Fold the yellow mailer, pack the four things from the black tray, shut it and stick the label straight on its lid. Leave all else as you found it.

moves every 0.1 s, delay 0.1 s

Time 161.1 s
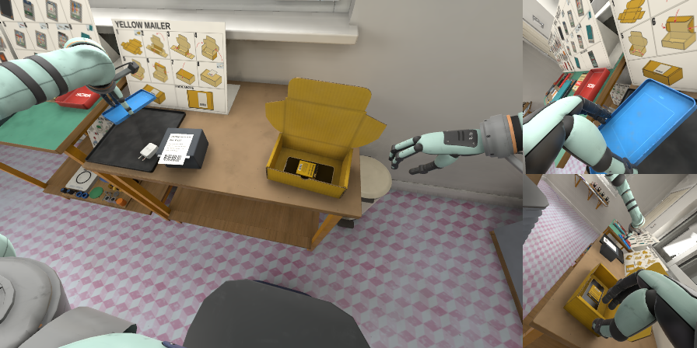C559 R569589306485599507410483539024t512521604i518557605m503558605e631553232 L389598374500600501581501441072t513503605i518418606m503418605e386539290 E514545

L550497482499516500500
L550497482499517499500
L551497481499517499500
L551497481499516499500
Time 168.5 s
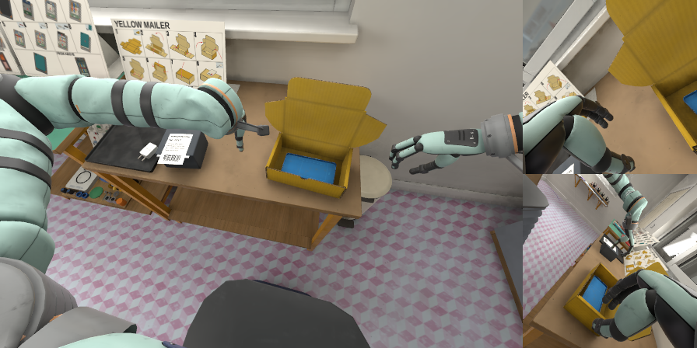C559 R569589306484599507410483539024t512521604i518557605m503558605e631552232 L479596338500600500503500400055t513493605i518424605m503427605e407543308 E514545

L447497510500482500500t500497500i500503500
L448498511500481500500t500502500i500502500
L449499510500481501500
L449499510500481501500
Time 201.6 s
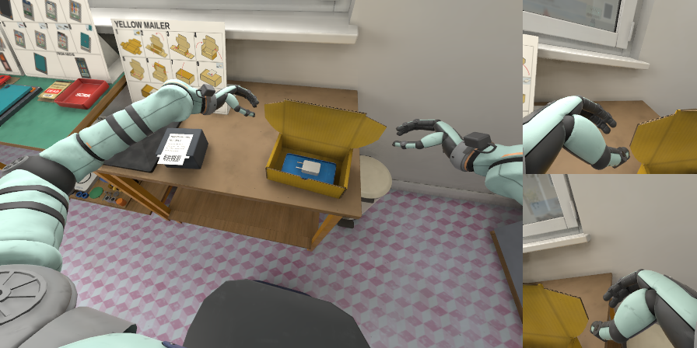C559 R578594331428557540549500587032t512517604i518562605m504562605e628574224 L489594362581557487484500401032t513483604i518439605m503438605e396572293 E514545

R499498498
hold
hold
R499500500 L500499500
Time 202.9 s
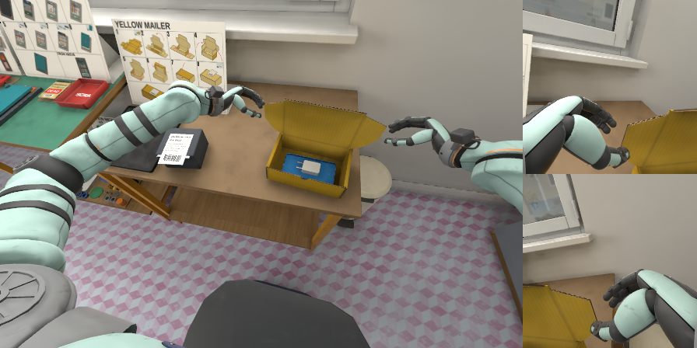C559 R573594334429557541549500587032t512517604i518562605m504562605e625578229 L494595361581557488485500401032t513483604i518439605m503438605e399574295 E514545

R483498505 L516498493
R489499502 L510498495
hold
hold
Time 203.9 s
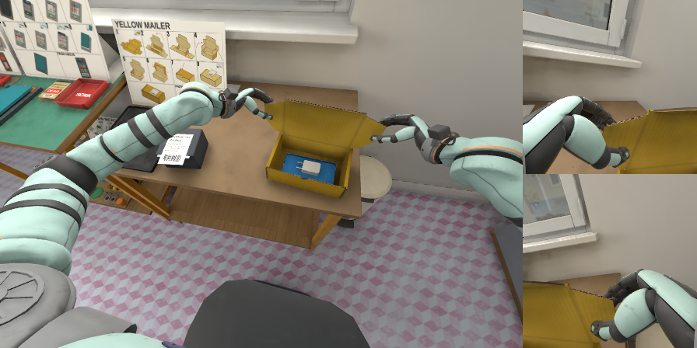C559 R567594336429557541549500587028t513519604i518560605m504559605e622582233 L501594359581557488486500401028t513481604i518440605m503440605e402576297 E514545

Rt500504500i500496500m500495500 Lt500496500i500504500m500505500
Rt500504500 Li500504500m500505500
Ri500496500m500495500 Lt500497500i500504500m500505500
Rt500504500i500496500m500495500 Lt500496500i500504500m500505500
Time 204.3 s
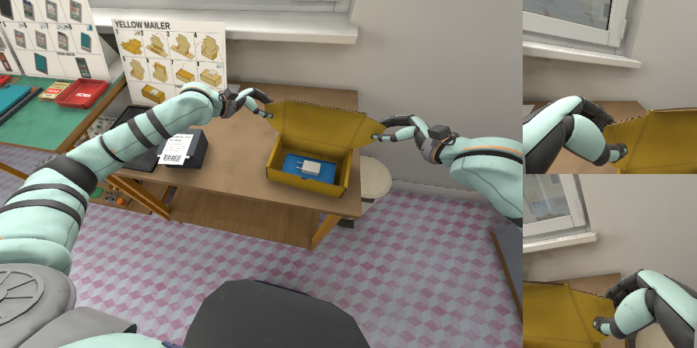C559 R567594336429557541549500587018t513524604i518556605m504554605e622582233 L501594359581557488486500401019t513477604i518445605m503447605e402576297 E514545

Rt500504500m500495500 Li500504500m500505500
Rt500504500i500496500m500495500 Lt500496500i500504500m500506500
Rt500504500i500496500m500495500 Lt500496500i500504500m500506500
Rt500504500i500496500m500495500 Lt500496500i500504500m500506500
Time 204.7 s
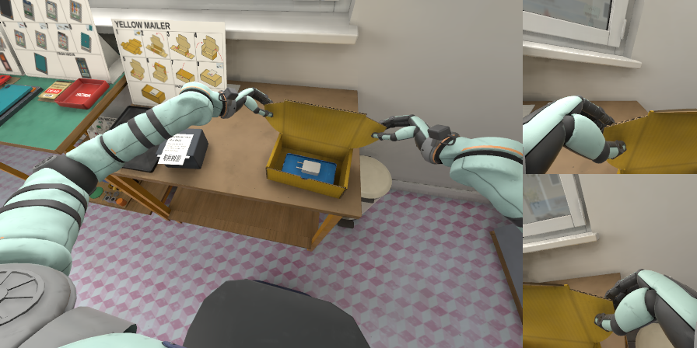C559 R567594336429557541549500587009t513528604i518552605m504548605e622582233 L501594359581557488486500401009t513473604i518450605m503453606e402576297 E514545

Rt500504500i500496500m500495500 Lt500496500i500504500
Rt500504500i500496500m500497500 Lt500496500i500505500m500501499
Rt500499500i500496500m500500499 Lt500501500i500505500
Ri500496500 Lt500497499i500502500m501503499
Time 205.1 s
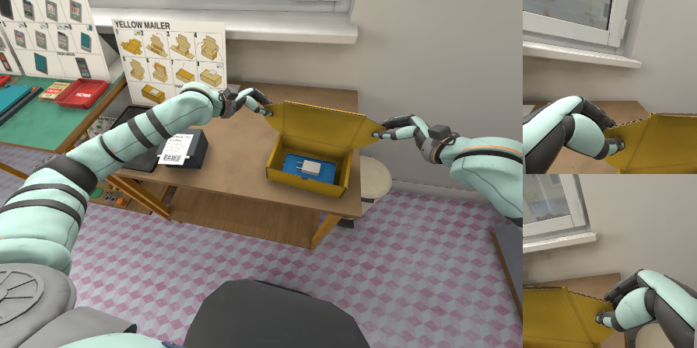C559 R567594336429557541549500587002t513531605i518547605m504545606e622582233 L501594359581557488486500401003t513470605i518455605m503455606e402576297 E514545

Ri500495500 Lt501490497i500504498m501506498
Rt501508498i499497499m500496499 Lt501483494i499508496m501508497
Rt501516495i499494497m500494498 Lt502482493i499509495m500509496
Rt502521492i499491495m500492497 Lt502482493
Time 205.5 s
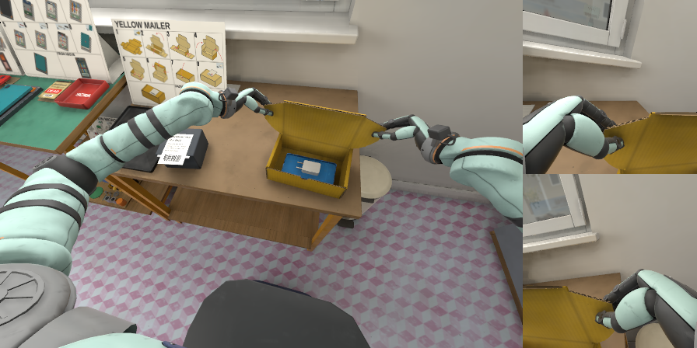C559 R567594336429557541549500587000t513531604i518543605m503545605e622582233 L501595359581557488485500401000t513468604i517458604m504456606e402576297 E514545

Rt502518492 Lm501510495
R499499498500503500500t502517493i499490495m501491496 L500499498500497500500
R497499496500510500500 L501499496500492500500
R494499494500515500500 L501499493500488500500
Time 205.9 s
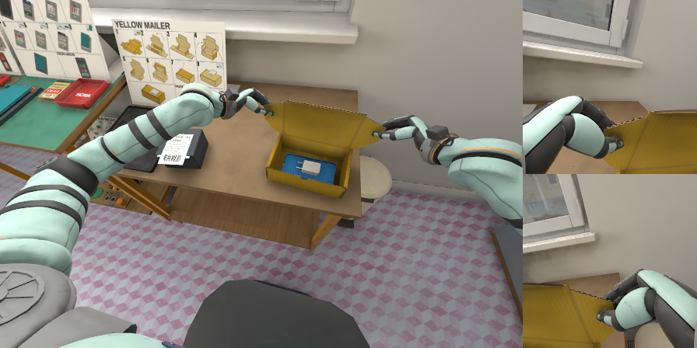C559 R566595336431558543553500585000t513534604i519543605m503545606e621583233 L501595359581557491489500401000t513468604i517458604m504457606e402577296 E514545

R492499493500516500500 L502499490500485500500
R490499492500516501500 L503500488500484500500
R489500492500516501500 L504500486500484500500
R487500492500516500500 L505500485500484499500
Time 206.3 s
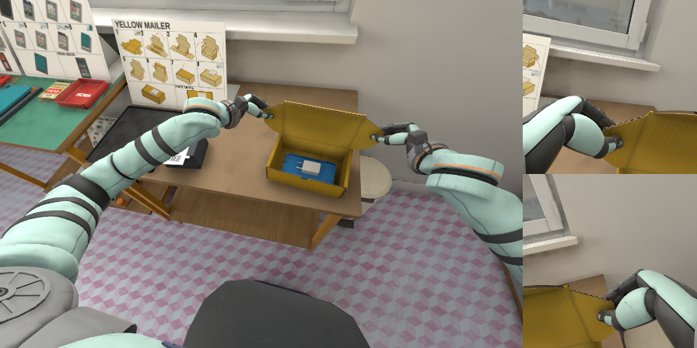C559 R565595333443557559572500569000t512534604i519543604m504545606e614593233 L501595356581558509511500401000t512467604i517457604m504456606e404586293 E514545

R487501491500516500500e472523509 L504501485500484499500
R487502490500515500500e471522508 L504502484500484500500
R486502490500514500500e468522507 L504502484500485500500
R484502491500514501500e465521507 L505503483500486500500
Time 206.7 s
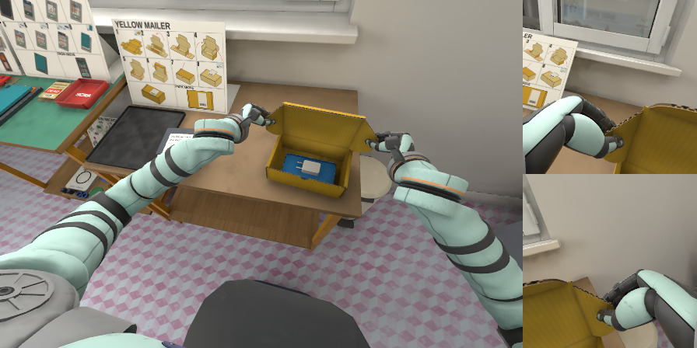C559 R561595329459558571586500551000t513534604i519544605m504545606e603603235 L501595350576558529535500406000t514467604i517457604m504457606e412597288 E514545

R483502492500514500500e459521506 L508503483500487500500
R483502494500513500500e453522504 L509502484500487500500
R483501497500512500500e452519504 L511502487500488500500
R484501500500508500500i498490496e460512504 L513501490499492499500
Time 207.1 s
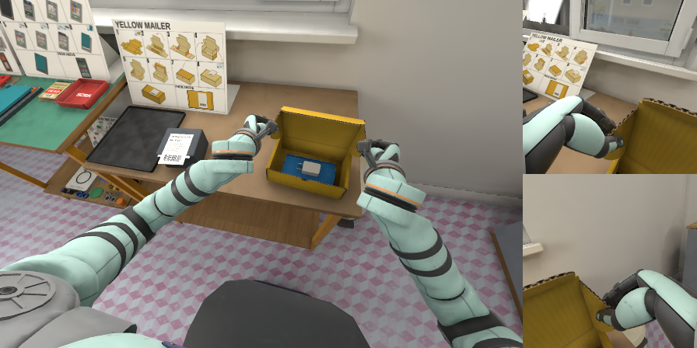C559 R556596326474557578595500532000t514533604i519545605m504544606e586613237 L503596345569557545554501416000t514468604i517456604m504457606e423606283 E514545

R486500502500503500500e474506504 L513501493499497499500
R488503500502500500500e490503499 L511504492501500499500t499485494m500511494
R490509494505498499500t499516493m500490494e502503488 L507509487505502498500t499483493i500513495m500510495
R490513490507497498500e506505479 L504514485507503496500e487508482
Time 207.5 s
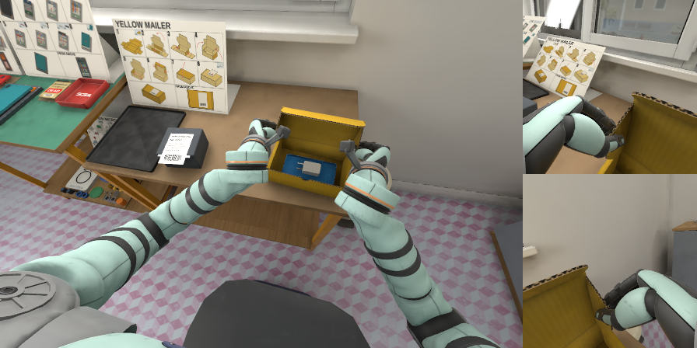C559 R553597326481555581597497524001t515534604i517549606m504546606e574617237 L505597342565556552561503420001t516467604i517453605m505454607e431610280 E514545

R491516489508497498500e506506476 L503516485507504496500e488511476
R493518490508498499500t498515494i500485494e505506475 L502518487507504496500e488510476
R494518491508498499500e504504476 L502519489507503496500e488508476
R495518493507497498500e504503478 L502519491506503497500e491506479
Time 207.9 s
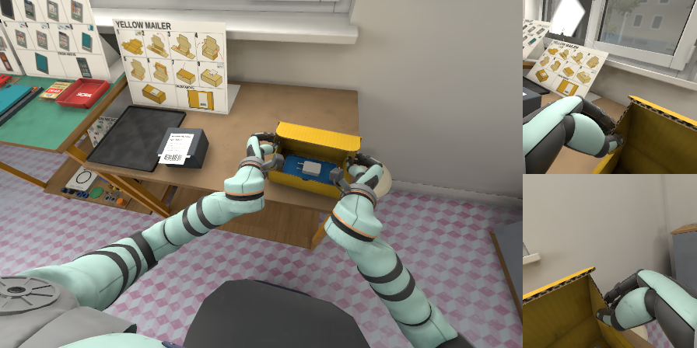C558 R551603321484545588597490523001t515534604i518550606m502545605e576619227 L504603338568545558561511421001t515466603i519451606m505453607e425614271 E514545

R495516495506497498500e504502483 L503518493505503498500e492504483
R496514497505497499500e504501487 L502516495504503498500e493503487
R496512499503497500500e502501490 L502513497503503498500e495502490
R496508500501497500500e501501494 L503510498501503499500e497501494
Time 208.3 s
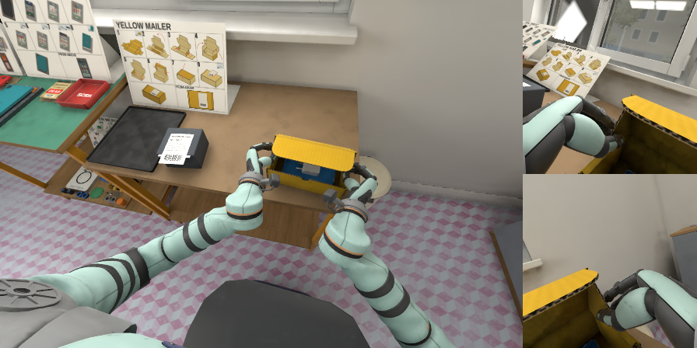C558 R550609319485537592596484522001t514534604i520550606m502545605e577621219 L503609335569537562561516423002t515466603i519451606m505453608e422617262 E514545

R496504501500497500500 L503505499e497500499
Le497499502
R497502502t499515494
hold
Rt499508497i498492497m501495497
Rt501500500i500501500m500500501
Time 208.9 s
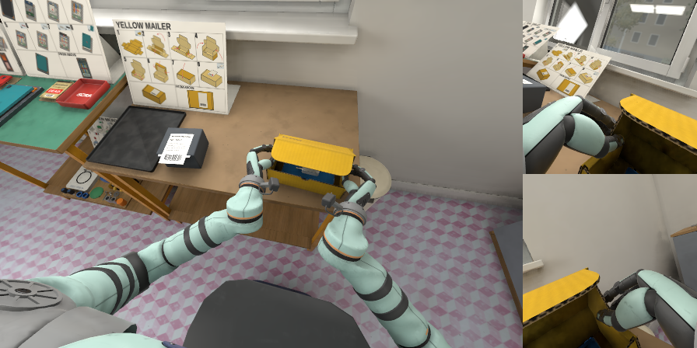C558 R550610318485535593596483522001t513534604i520550606m502545605e576621217 L503610335569535563561517423002t515466603i519450606m505453608e422618260 E514545

Rt500499500m500501500
Rt500499500i501501500m500502500
Rt500499500i500501500m500502500
Rt500498500i500502500m500503500
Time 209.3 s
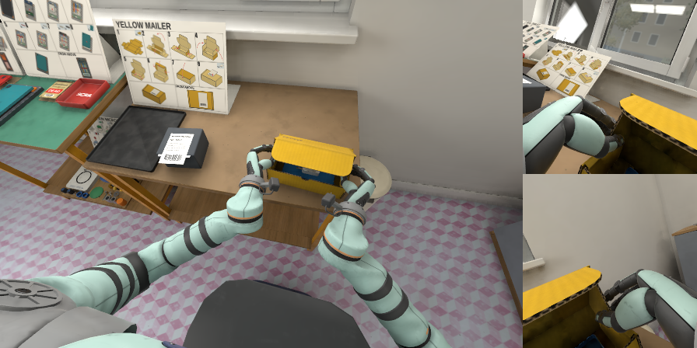C558 R549610318484536592596483523006t514531604i520553607m502547606e577621217 L503610335570535563561517423002t515466603i519450606m505453608e422618260 E514545

Rt499492500i499505499m500509500
Rt499491500m501508500
Rt499494500i498502498
Rm501502500
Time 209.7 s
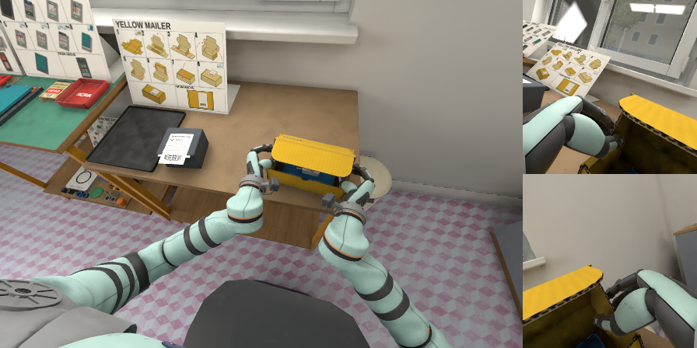C558 R549611318483536592596484524017t513525604i519557606m502554605e577621217 L503610335570535562561517422002t515466603i519451606m505453607e422617260 E514545

R499496496i498499499
R497491490i498498499e489503489
R495488484i499498500e485504484
R494488480e491502484
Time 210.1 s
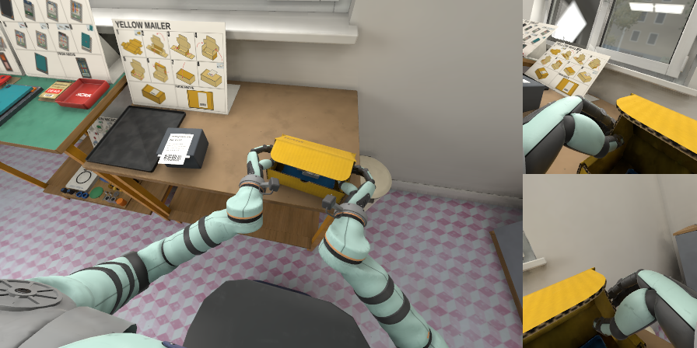C558 R548609316482536592596484525021t512523604i517558605m503556605e575621214 L503610335570535562560517422000t515466603i519452606m505455607e422617260 E514545

R500489480i500498500e500500485
R511489483i501498500e509498486
R519488485i501499501e514497487 Lt500484493m499509496
R521487486e515496487
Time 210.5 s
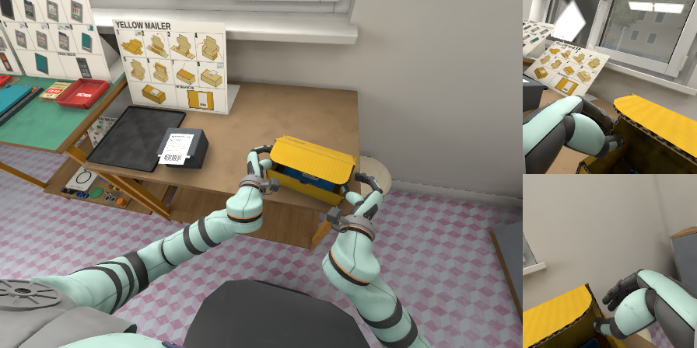C558 R550604308482536592596484525020t512523604i517556605m503556605e575621207 L504610335571535561560517422000t515467604i519453606m505455607e422617260 E514545

R516490489e511496490
R507495494e505498495
Re501500500
hold
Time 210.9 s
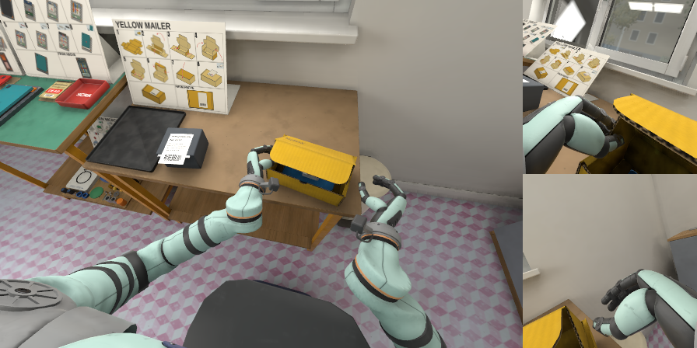C558 R556601304482536592595484525020t512523604i518555606m503556605e579620203 L503610335571536561560517422000t515466604i519453606m504456607e421617260 E514545

hold
R499499502 L499501500
R497499505 L496501503 B497498497
R494499508500499500500 L493501506499500500500 B494497494
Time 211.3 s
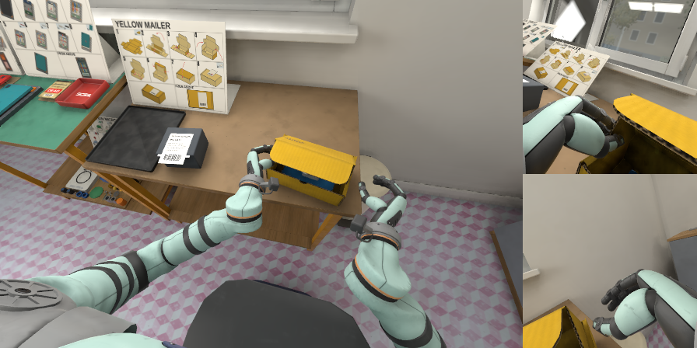C559 R556600304482536592596484525020t512523604i518555606m503556605e579620203 L503610335571536561560517422000t516467604i519453606m504456607e421617260 E514545

R491498510500498500500 L491500508500499500500 B492496492
R489498514500498500500 L488500510500499500500 B490494490
R488499516500498500500 L486500512499498501500 B489493488
R488499516501497500500e497500520 L486500512499498501500t498484493m500507496e491494506 B488494488
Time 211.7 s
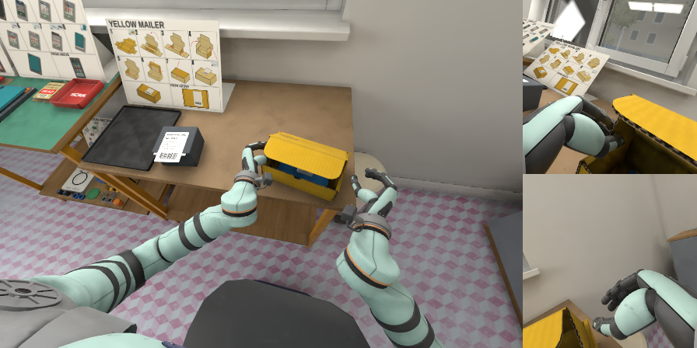C559 R552600309481536591595484527020t512523604i518555606m503556605e576621208 L499610338570535563561516423000t516467604i519453606m504456607e419616260 E514545

R489499516e499499519 L486501511500499500500 B488494489
R490498513500498500500 L487501510500499500500 B490494490
R492498510 L490500507 B492496492
R495499507500499500500 L494500505499499500500 B495497494
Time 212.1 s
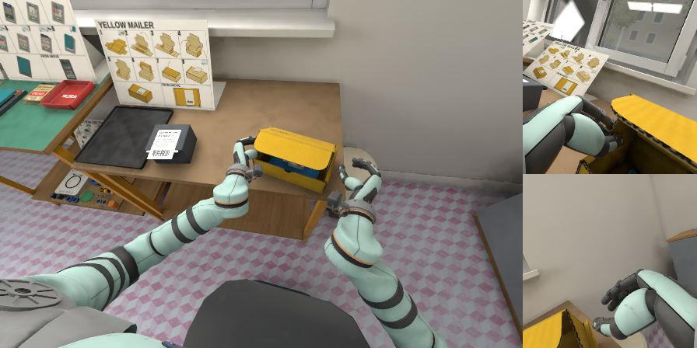C558 R547601317478536591594483530020t512523604i518555606m503556605e574621216 L493611344567535565564517425000t515467603i519453606m503457606e416614262 E514545

R496499503500499500500 L496500502
hold
hold
hold
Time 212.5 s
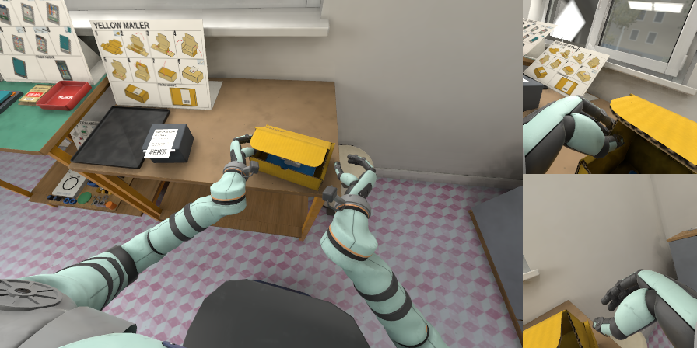C558 R545601319477536590594484531020t512523604i518555606m503556605e573621218 L491610345566536566565516426000t515467604i519453606m503457606e415614262 E514545

R500493500495495499500t500499500i500502500m500501500 L500498499500500500500
R500488501490489497500t500493500i500507500m500507500
R500486502489487496500t500490500i500510500m500510500 Lt498483492m501506497
R500487502489487496500
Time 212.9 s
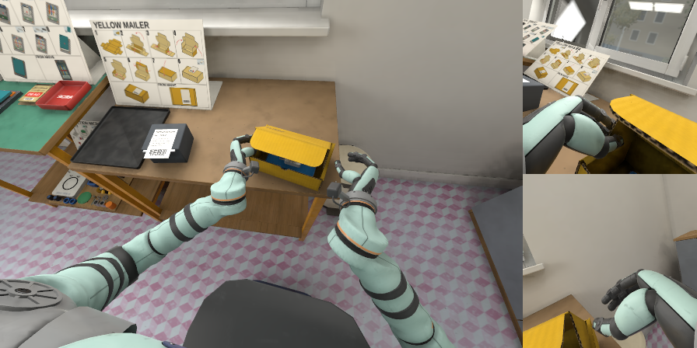C559 R545599319470543585591484539023t512521604i518557606m503558606e575621220 L491610345566535566565516426000t515467604i519454606m503457606e415614262 E514545

R499487502489487496500e511493520
R499486502489487496500
R499487503489487497500
R498488503489487497500
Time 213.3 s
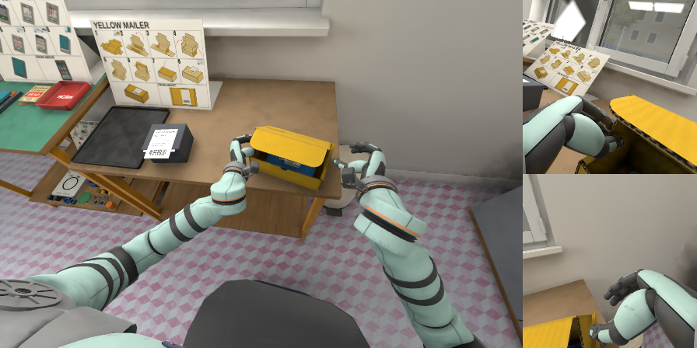C559 R544594320458559569580487559040t512513604i518565606m503566606e579618228 L491610345566536566565516426000t515467603i519454606m503457606e415614262 E514545

R497489503488487496500
R496489504488487496500
R495489504489487497500e499488529
R492490505489487497500
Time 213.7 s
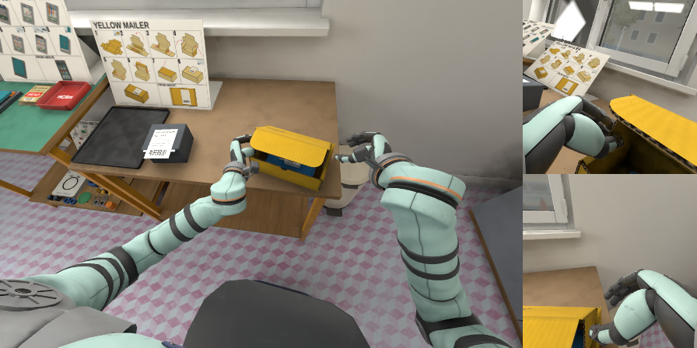C559 R543590321450572549566495575040t512513604i518566606m503566606e577615239 L491610345566536566565516426000t515467603i519454606m503457606e415614262 E514545

R481489510489487496500e493482536
R470489514489487496500e495475542
R464491516489487496500e494472541
R463494516489487497500e497470538
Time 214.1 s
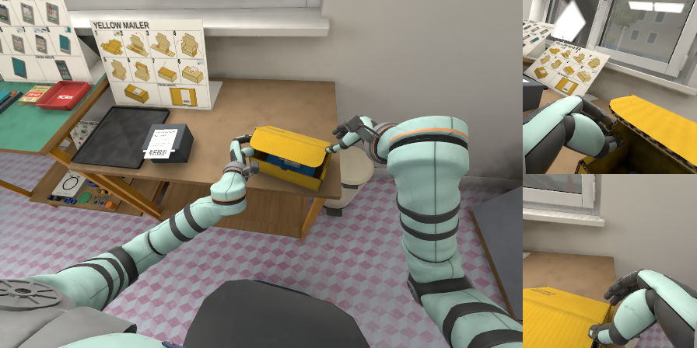C559 R535586325447581525550506587040t512513604i518566606m503566606e575607255 L491610345566536566565516426000t515467603i519454606m503457606e415614262 E514545

R470501513491490498500e498477525
R480509508495494498500e496490511 L500499499t498483493i498514494m500505498
R490515503498497499500
R497517500
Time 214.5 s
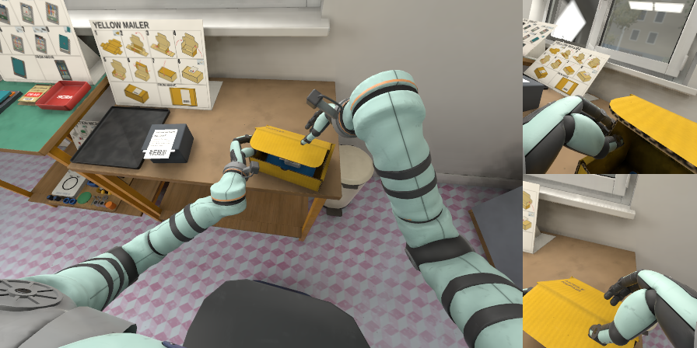C559 R522588330449586506537516592040t512513604i518566606m503566606e573597266 L491610345566536566565516426000t515467603i519454606m503457606e415614261 E514545

R500510499
hold
Lt498482492m501506497
hold
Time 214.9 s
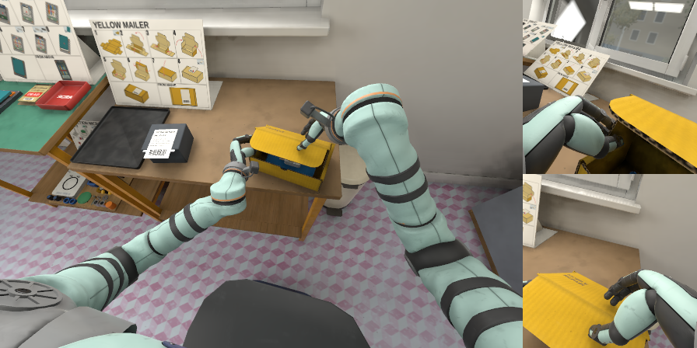C559 R521593330449586505536516592040t512513604i518566606m503566606e574599264 L491610345566536566565516426000t514467604i519454606m503457606e415614262 E514545

R500499499
hold
Lt499491497i499507498m500503499
Lt499500500i500501500m499500500
Lt500501500i500499500m500499500
Lt500501500i500499500m500498500
Lt500502499i500498499m500498499
Lt500502500i500497500m500497500
Lt499510500i500491499m500488499
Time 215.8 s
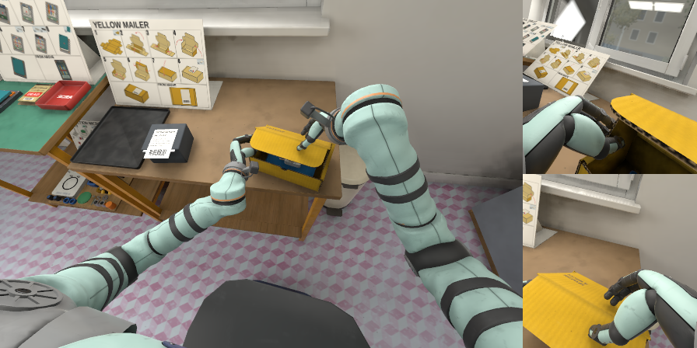C559 R521593330448586505536516592040t512513604i518566606m503566606e574599264 L491610345566536566565516426003t515469604i519451606m503455606e415614261 E514545

Li499492500
Lt498507500m501491499
Lt499502501i499498500
hold
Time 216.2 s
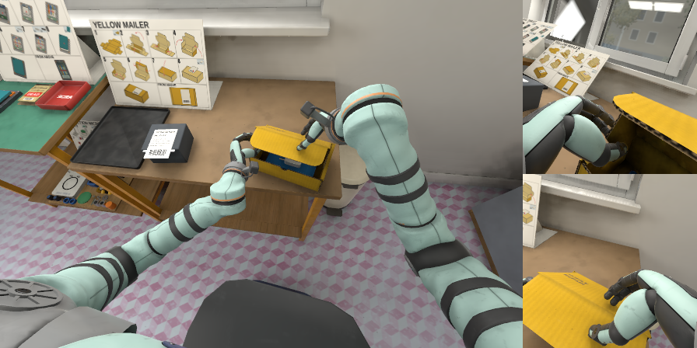C559 R521593330448586505536516592040t512513604i518566606m503566606e574599264 L491610345566536566565516426022t514478604i518443606m503444605e415614262 E514545

hold
L499496496
Rt501500501 L497490490m500501500e502505488
L494487484e501506482
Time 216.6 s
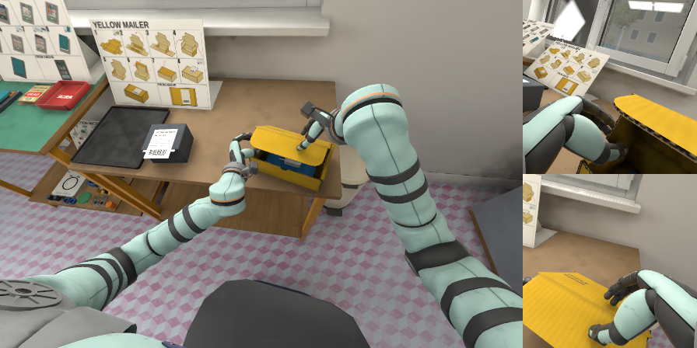C559 R521593330448586505536516592040t512513604i518566606m503566606e574599264 L490609344566536566565516426022t513478605i518443605m504443605e415614261 E514545

Rt501501500 L491488480
L486489485
L481489495
L477488501
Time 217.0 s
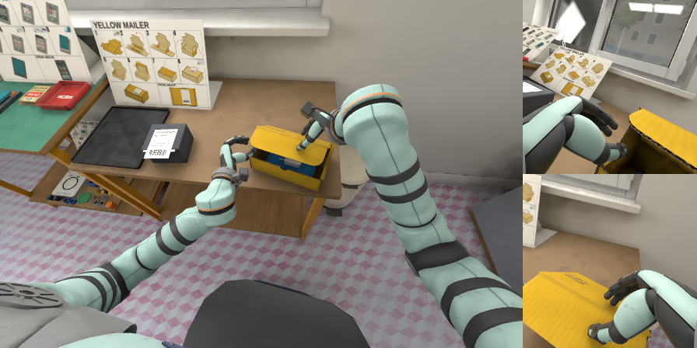C559 R521593330448586505536516592040t513513605i518566606m503566606e574600264 L485605338566536566565516426022t513478605i518443605m504444605e412615254 E514545

Rt499500500 L475487502e478488501
L484491505499503501500e478485509
L499498510496509504500
L508503513495513506500
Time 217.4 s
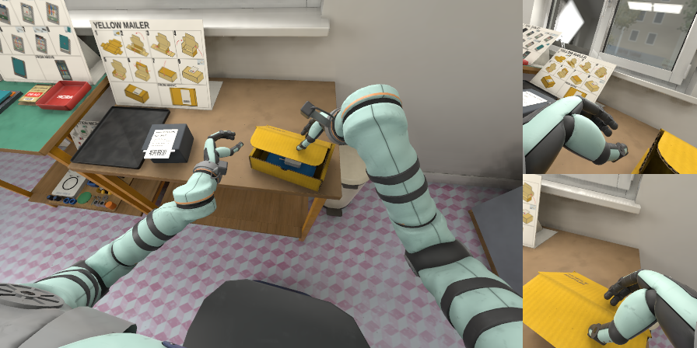C559 R521593331448586505536516592040t513513605i518566606m503566606e574600264 L477601340569538562561516423022t513478605i518443605m504444605e403610254 E514545

L511504514494514506500
L511504514494515506500
L511503513494515507500
L511503513494515507500
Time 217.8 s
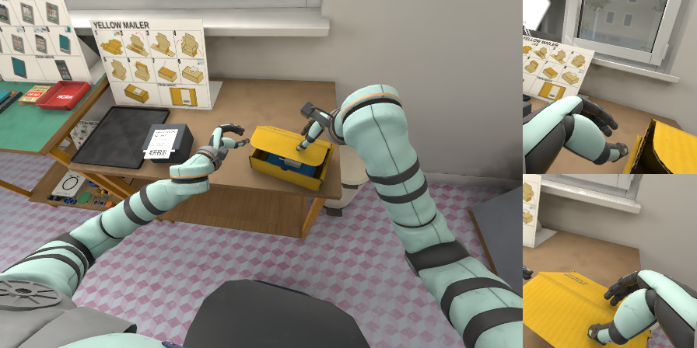C559 R521593330449586505536516592040t513513605i518566606m503566606e574599264 L482604346576549542542513410022t513478605i518443605m504444605e397601267 E514545

L511504514493515507500e492466535
L511504514493514507500e495464534
L511504514494514506500
L511504514494515506500
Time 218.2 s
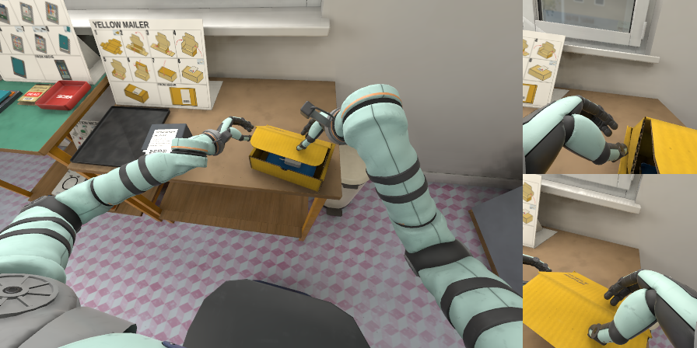C559 R521593330449586505536516592040t513513605i518566606m503566606e574600264 L487607351577560520520507402022t513478605i518443605m504444605e394587281 E514545

L511504514493515507500
L508502511495511505500
L503499505498505503500
hold
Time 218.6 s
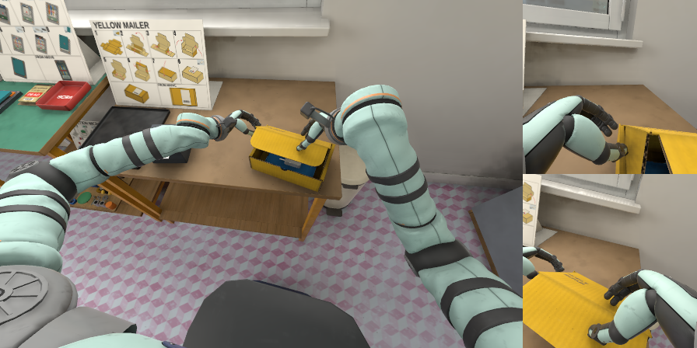C559 R521593330449586505536516592040t513513605i518566606m503566606e574599264 L491609356575566502502500400022t513478605i518443605m504444605e396574292 E514545

L501498498500501500500
hold
hold
L502503499500503500500
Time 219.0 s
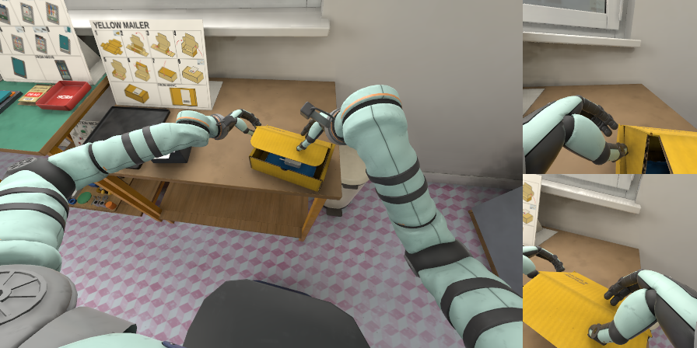C559 R521593330449586505536516592040t513513605i518566606m503566606e574600264 L491609356575567501501500400022t513478605i518443605m504444605e396573293 E514545

L503508499500505500500
L503508499
L502506499500501500500
R499499495504503499500 L501506498t500501500
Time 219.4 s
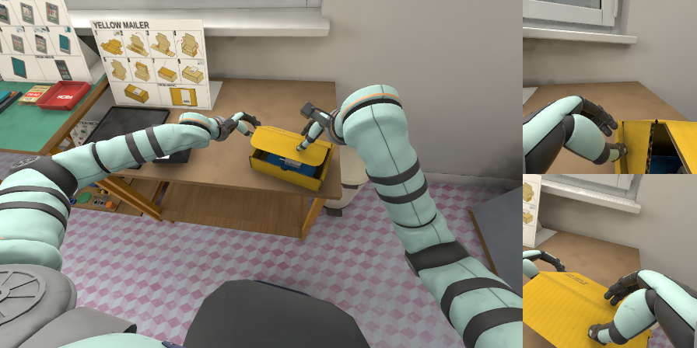C559 R521593330449586505536516592040t513513605i518566606m503566606e574600264 L492613357575567497496500400021t513477605i518443605m504444605e397573294 E514545

R498499492508505497500 L501506498
R498501493509503496500
R499504496509501496500 Lt496502500
R500505497509501496500m501497500 Lt495503500
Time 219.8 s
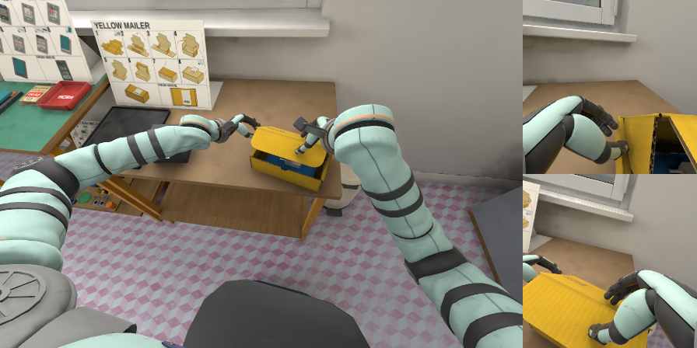C558 R520593329453587517541504591041t513513605i518566606m503567606e574602262 L491614357575566497496500400020t516476604i518443605m504444605e397574294 E514545

R500505497510500496500m501498500 Lt494503500
R500507498512500494500 Lt493503500
R500509498514500493500m500498499 Lt493504500
R500509498514500494500 Lt492504500
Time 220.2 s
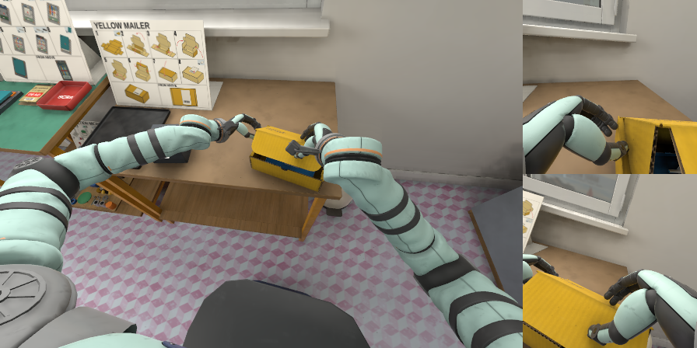C558 R520596328460586532541485590040t513512605i518566606m504565606e578604258 L491614357575566497496500400021t516477604i518443605m504444605e397574294 E514545

R501509500512500495500t499501499m499499499 Lt491504500
R502510502508500496500m500501500
R502510503505500498500 Lt491504501
R503510504504500498500t499503500e510498498 Lt490505501
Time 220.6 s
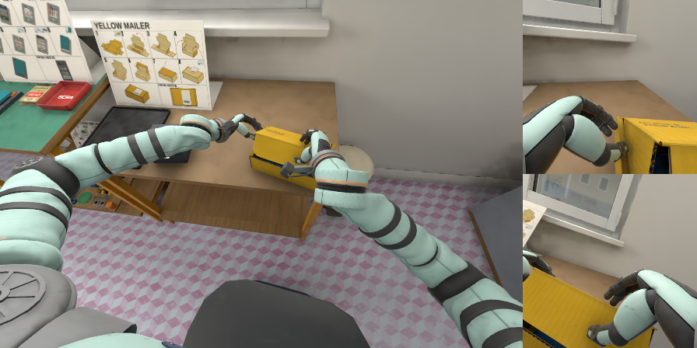C558 R520600329466582545539469586041t513511604i518566606m504565605e583605254 L492614357575566497496500400021t515477604i518443605m504444605e397574294 E514545

R503510504503500499500t498503500e509497499
R502508503502500499500t498504500 Lt489505500
R502506502502500499500t498505500
Lt489506500
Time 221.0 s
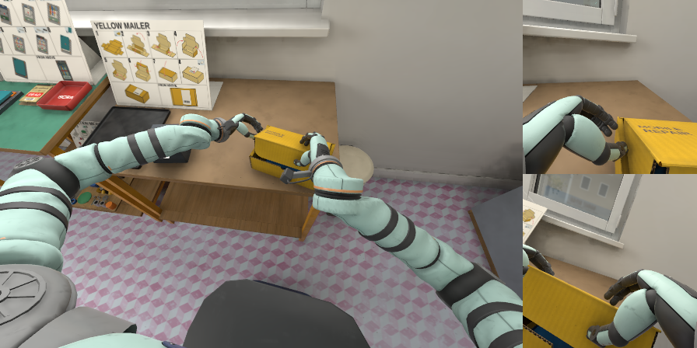C558 R521604330467581549538464585042t514510604i518566606m504565605e585605253 L492614357575566497496500400021t515477604i518443605m504444605e397574295 E514545

Rt498506501m499500501 Lt489506500
Lt488506500
Rt497506500 Lt488507500
Rt497506500
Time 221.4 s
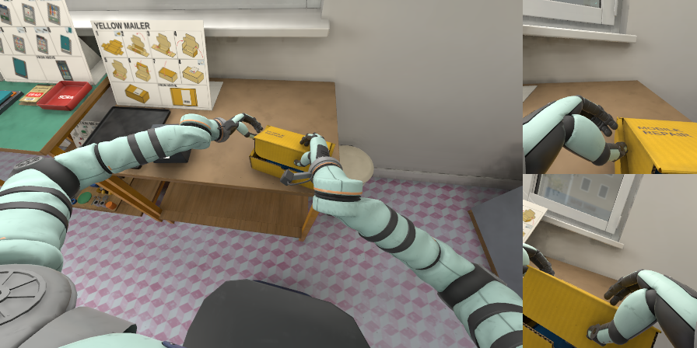C558 R521604330467581549538464585042t513511605i518566606m503566606e586605253 L492614357575566497496500400021t514477604i518443605m504444605e397574295 E514545

Rt497507499 Lt488507500
Rm500499499 Lt487507500
Lt487508500
hold
